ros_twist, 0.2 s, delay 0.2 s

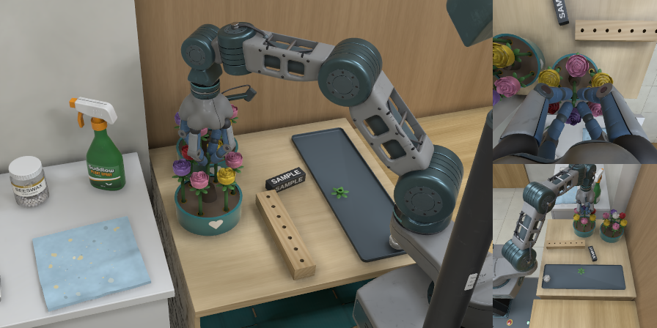R 523 387 180, 0 0 -100, -73 68 0, 19, tips 0 -19 157, 19 0 157, 0 19 157, -19 0 157. Base. Camera -561 643 1059, 74 -24 -63, -29 -96 2

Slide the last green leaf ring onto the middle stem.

twist: {linear: {x: -0.004, y: -0.064, z: 0.093}, angular: {x: 0.00, y: 0.00, z: 0.00}}
gripper: {position: 0.019}
thumb: {thumb_x: 0.000, thumb_y: 0.000, thumb_z: 0.000}
index: {index_x: 0.000, index_y: 0.000, index_z: 0.000}
middle: {middle_x: 0.000, middle_y: 0.000, middle_z: 0.000}
ring: {ring_x: 0.000, ring_y: 0.000, ring_z: 0.000}
cmd_vel: {linear: {x: 0.000, y: 0.000}, angular: {z: 0.00}}
